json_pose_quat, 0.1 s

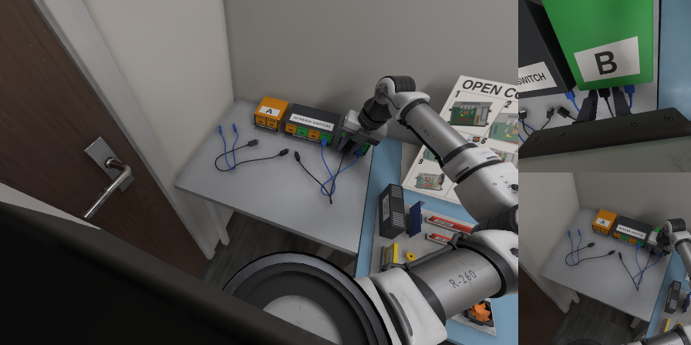R 783 -49 40, 1 19 -98, -1 -98 -19, 26. Camera 238 27 574, 54 22 -81, 37 -93 0
{"arm": {"position": [0.783, -0.049, 0.040], "rotation": [0.095, -0.995, 0.006, -0.004], "gripper": 0.026}}

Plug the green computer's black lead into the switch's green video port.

{"arm": {"position": [0.783, -0.050, 0.046], "gripper": 0.033}}
